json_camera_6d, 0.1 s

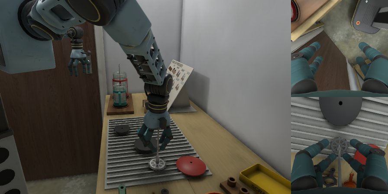R 35 163 632, -2 92 38, 93 -12 34, 43, tips 19 -29 131, 19 30 131, -19 15 132, -19 -15 132. L -384 -146 1086, 1 95 32, -44 29 -85, 80, tips 19 48 131, 19 -48 131, -19 -48 131, -19 48 131. Base. Camera 1201, -1 -95 -32
{"right": {"position": [0.035, 0.163, 0.632], "rotation": [-0.358, -0.362, 0.861, 0.933, -0.119, 0.339], "gripper": 0.043, "thumb": [0.019, -0.029, 0.131], "index": [0.019, 0.030, 0.131], "middle": [-0.019, 0.015, 0.132], "ring": [-0.019, -0.015, 0.132]}, "left": {"position": [-0.384, -0.146, 1.086], "rotation": [0.900, 0.133, -0.416, -0.437, 0.290, -0.852], "gripper": 0.080, "thumb": [0.019, 0.048, 0.131], "index": [0.019, -0.048, 0.131], "middle": [-0.019, -0.048, 0.131], "ring": [-0.019, 0.048, 0.131]}, "base": [0.000, 0.000, 0.000]}

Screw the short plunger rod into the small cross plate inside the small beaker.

{"right": {"position": [0.030, 0.166, 0.631], "rotation": [-0.634, -0.316, 0.706, 0.772, -0.201, 0.603], "gripper": 0.043, "thumb": [0.019, -0.029, 0.131], "index": [0.019, 0.029, 0.131], "middle": [-0.019, 0.015, 0.131], "ring": [-0.019, -0.015, 0.131]}, "left": {"position": [-0.384, -0.146, 1.085], "rotation": [0.900, 0.134, -0.415, -0.437, 0.289, -0.852], "gripper": 0.080, "thumb": [0.019, 0.048, 0.131], "index": [0.019, -0.048, 0.131], "middle": [-0.019, -0.048, 0.131], "ring": [-0.019, 0.048, 0.131]}, "base": [0.000, 0.000, 0.000]}
